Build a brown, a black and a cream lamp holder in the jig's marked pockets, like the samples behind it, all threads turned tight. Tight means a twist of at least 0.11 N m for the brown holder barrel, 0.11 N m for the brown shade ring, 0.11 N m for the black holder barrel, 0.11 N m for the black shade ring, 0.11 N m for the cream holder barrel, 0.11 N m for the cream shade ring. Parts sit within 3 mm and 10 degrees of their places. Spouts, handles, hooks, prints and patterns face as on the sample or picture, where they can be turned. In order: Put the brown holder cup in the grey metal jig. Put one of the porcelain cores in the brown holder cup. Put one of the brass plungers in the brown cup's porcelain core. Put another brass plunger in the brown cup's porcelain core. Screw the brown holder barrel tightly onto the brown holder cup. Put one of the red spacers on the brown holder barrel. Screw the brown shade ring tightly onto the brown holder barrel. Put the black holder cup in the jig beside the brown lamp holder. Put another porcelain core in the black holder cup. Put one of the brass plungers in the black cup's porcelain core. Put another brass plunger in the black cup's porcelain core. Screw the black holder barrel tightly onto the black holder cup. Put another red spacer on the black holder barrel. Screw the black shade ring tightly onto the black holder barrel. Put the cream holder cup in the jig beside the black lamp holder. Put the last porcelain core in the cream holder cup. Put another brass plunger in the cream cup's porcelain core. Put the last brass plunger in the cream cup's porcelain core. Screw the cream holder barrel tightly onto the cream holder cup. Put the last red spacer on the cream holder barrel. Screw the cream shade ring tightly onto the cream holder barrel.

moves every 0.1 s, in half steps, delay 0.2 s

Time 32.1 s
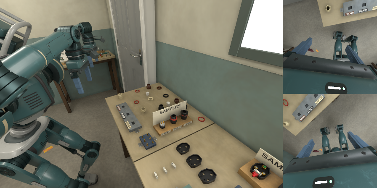C532 R429567391500600499502499400110e419524318 L416568476500600500503500400110e354525518

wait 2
L501502503498498499500
L500504507498496499500
L502506513497494498500e491512507
L501508517494490499500e486516508
L502510520492488498500e486524512
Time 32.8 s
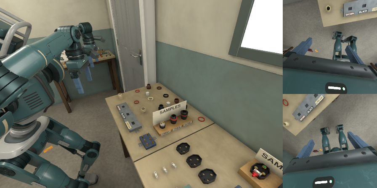C532 R429567391500600499502499400110e419524318 L416569477501600499505499400110e353526518

L504514521490488497500e485530514
L505520524488486497500e485536517
L506524525486486496500e485542517
L508528521485486498500e490546517
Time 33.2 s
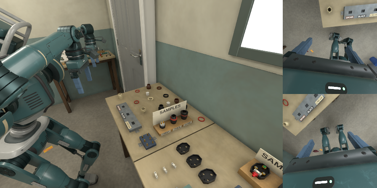C532 R429567391500600499502499400110e419524318 L417572482504600492514492401110e350531521

L510532518485486498500e495552516
L513538513484486500500
L517542507484488500500e505558515
L520544498484492500500e513560513
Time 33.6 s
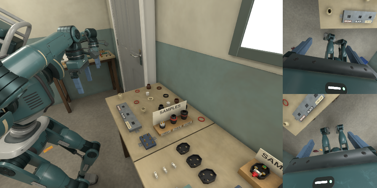C532 R429567391499600499502499400110e419524318 L419578486507598481524480405110e348542525

L523548488485494503500e522558510
L526548480486496504500e532560509
L529546471486500504500e539558505
Re500500500 L532546461489504503500e547550500
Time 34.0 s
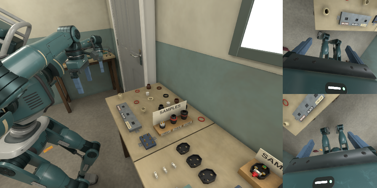C532 R429567391500600499502499400110e419524318 L423589485507595469531469410110e351555528

L535544453494506503500e555542498
L536538447496508502500e562534493
L533538445498510503500e565526488
L533532445503512502500e564516486
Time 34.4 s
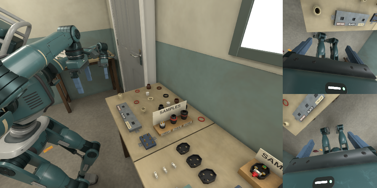C532 R429567391500600499502499400110e419524318 L430599476503592462529463412110e361566528

L531528444506512501500e569506481
L527524446509512501500e566494479
L525522450512514500500e562486478
L522518455514512499500e562482474
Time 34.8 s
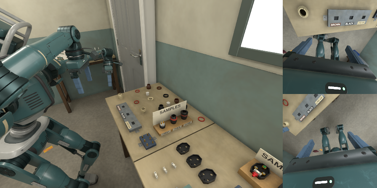C532 R429567391500600499502499400110e419524318 L438606463498593464522466409110e376570524

L521516464518510497500e555480474
L519512472518510497500e549472476
Re500500500 L516510477518510497500e542468476
Re500500500 L516508484519508495500e535468476
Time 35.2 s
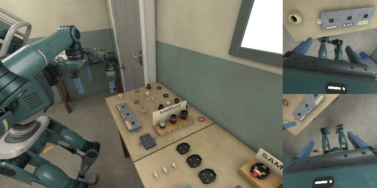C532 R429567391500600499502499400110e419524318 L443610454496597476512477403110e390567519

L516506489517508494500e528466480
L513504494516506496500e527472479
L511502497514504496500e520472482
L512502500512504495500e516478484
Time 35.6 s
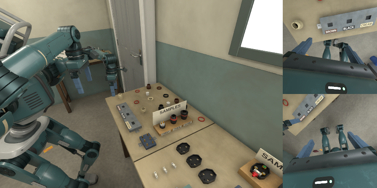C532 R429567391500600499502499400110e419524318 L446612450498600490505490401110e398559513

L509500501509502496500e512484488
L504500500506502497500e507488492
hold
L500500500
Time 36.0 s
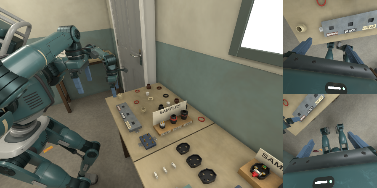C532 R429567391500600499502499400110e419524318 L448612450501600499503499400110e402554510

hold
hold
B503500503
B512499512
B525497524
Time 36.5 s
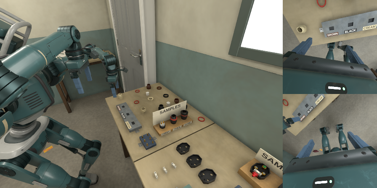C532 R429567391500600499502499400110e419524318 L448612450501600500502500400110e402554510

L504502500502500501500 B538496536
B548495546
B555495553
B559495558
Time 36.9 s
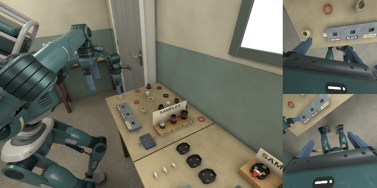C532 R441567398500600499510499401110e434524323 L456612458501600501511500401110e404554513

B561496559
B559496557
B555496554
B548496547
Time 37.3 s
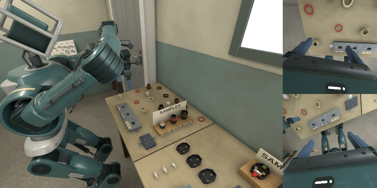C532 R466567415500600499528499404110e470524339 L469612477501600501528500404110e408554521

B539496538
B527497527
B514499514
hold
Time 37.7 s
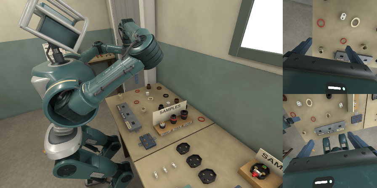C532 R482567431500600499540499409110e499524358 L477612493501600501541500409110e411554529

hold
hold
hold
hold
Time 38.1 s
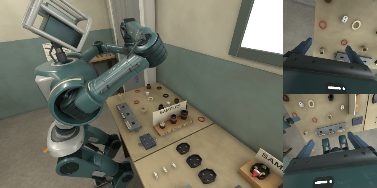C532 R483567432500600499542499409110e503524362 L477612494501600501542500409110e411554530

hold
R516514505501500498460 L514512508500504500460
R533530510502500497460 L533528519500508500460
R554548518503500495460 L550544529500510500460
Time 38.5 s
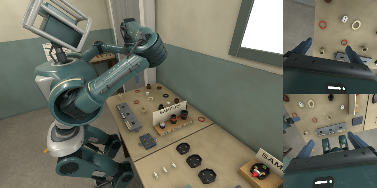C532 R483567433500600499542499409110e503524362 L477612495501600501542500409109e411554530

R567562524503500490460 L560552536500512500460
R575568526504500489460 L559552535498514499460
R578570525506500490500 L548548528498512499460
R578570525506500490500e513532505 L531540518500508500500
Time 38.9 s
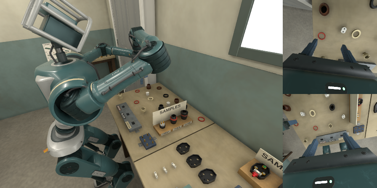C532 R496579437505600501542499409078e506530362 L488622502500600501534500406074e418557528

R578570525504500489500 L518528508
R578570525504500489500 L507514504501502498500
R577572527506500490500
R577570527506500490500 L500500500
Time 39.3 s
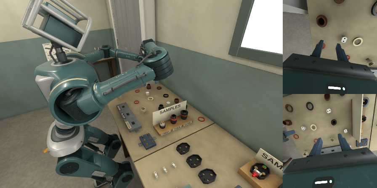C532 R513594442513599505542499409052e509538364 L495630505500600500529500404038e423562526

R580570526504500489500
R580570526504500489500
R577570527506500490500
R575568526506502490500
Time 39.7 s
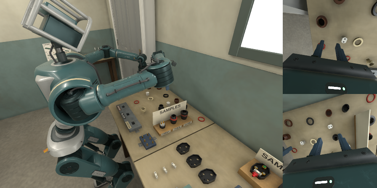C532 R531611448520598508542499409052e511548369 L495630505501600501529500404038e423562526

R574568525506502490500
R563560523506500490500
R550554518505500491500
R532540512503500495500
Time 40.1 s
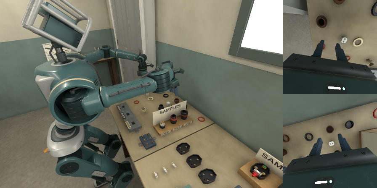C532 R547626453527595512541499409052e511558375 L495630505501600501529500404038e423562526

R518526508502500497500
R507514504
hold
hold
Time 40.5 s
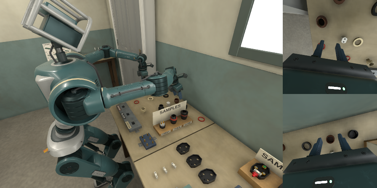C532 R553634456531594514541499409052e509565380 L495630505501600501529500404038e423562526

hold
hold
R499512502
R497526501
R497530501
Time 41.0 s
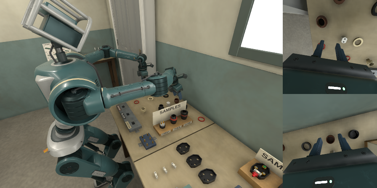C532 R553634456531594514541500409052e509565380 L495630505501600500529500404038e423562526

R500528500
R500522500
R500514500
R500508500
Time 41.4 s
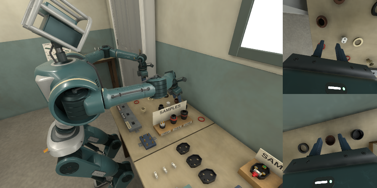C532 R553641456531594514541500409052e509569381 L495630505501600500529500404038e423562526

hold
hold
R500498500500500500473
hold
R500500500
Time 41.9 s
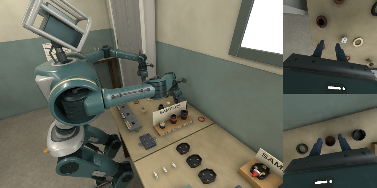C532 R553642456531594514541500409052e508570382 L495630505501600500529500404038e423562526

hold
hold
hold
R500498500
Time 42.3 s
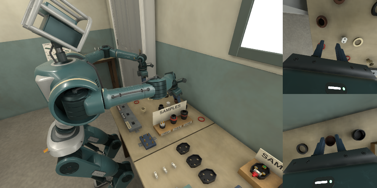C532 R553642456531594514541500409033e509570382 L495630505501600500529500404038e423562526

R496482500500498500500
R487464499
R462454498500498500500
R435456496500496500500
R415470494
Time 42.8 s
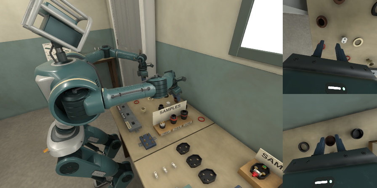C532 R552638456531594514542500409033e509567380 L495630505501600500529500404038e423562526

R405488492500496500500e505468484
R400498492
R397500493499496502500
R399502494499496502500
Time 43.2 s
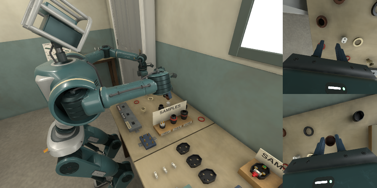C532 R534631455531594515545500410033e511559374 L495630505501600500529500404038e423562526

R399502494500496500500
R401502495500496500500
R399502494
R399502494500496500500
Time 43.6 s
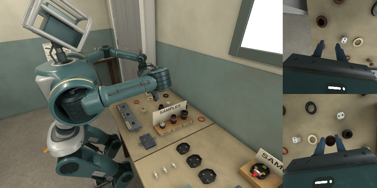C532 R512632453531594516547499412033e511556375 L495630505501600500529500404038e423562526

R399502494
R399502494499496502500
R399502494499496502500
R402502493500496500500
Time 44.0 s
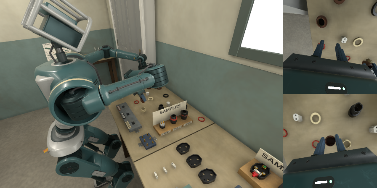C532 R489632452531594517549499413033e508555382 L495630505501600500529500404038e423562526

R404504494500496500500
R417506495
R433508495499498502500
R455512497
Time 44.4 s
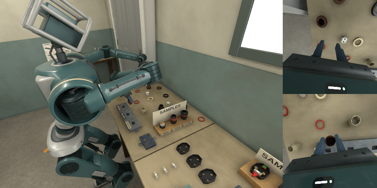C532 R467632450530594518552499415033e503556393 L495630505501600501529500404038e423562526

R475514499500498500500
R488510500
hold
hold
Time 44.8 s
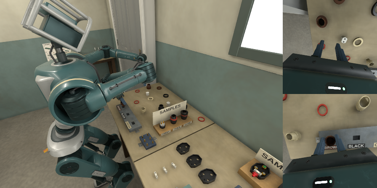C532 R457635450530594518553499415033e498558399 L495630505501600501529500404038e423562526

hold
R503504499
R504510498
R502514497500502500500
R501514498
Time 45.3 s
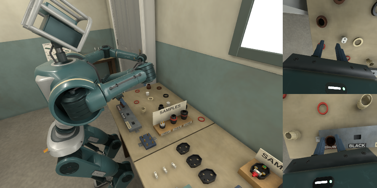C532 R456636450530594518553499415033e498559400 L495630505501600500529500404038e423562526

R500512500
R500512500
hold
R500504500
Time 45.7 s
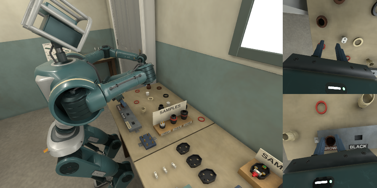C532 R457638449530594518552499415033e498560400 L495630505501600500529500404038e423562526

R500506500
R500508500
R500510500
R500512500
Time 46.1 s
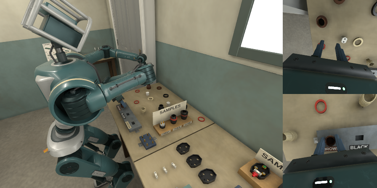C532 R457640449530594518552499415033e498561400 L495630505501600500529500404038e423562526

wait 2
R500500500
hold
R502500501500500500500
hold
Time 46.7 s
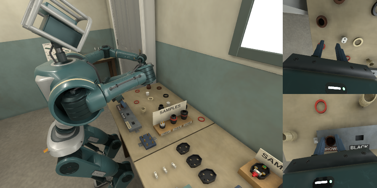C532 R457640449530594518552499415033e498561400 L495630505501600500529500404038e423562526

R500500500500500500512
hold
hold
hold
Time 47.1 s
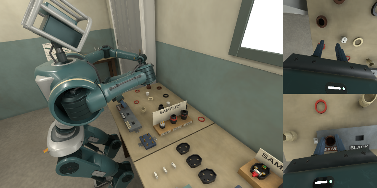C532 R457640449530594518552499415036e498561400 L495630505501600500529500404038e423562526

R500494500 L500500496
R500482500 L506496485
R505464491499504502473 L512498472
R521448473497512505500 L520510458
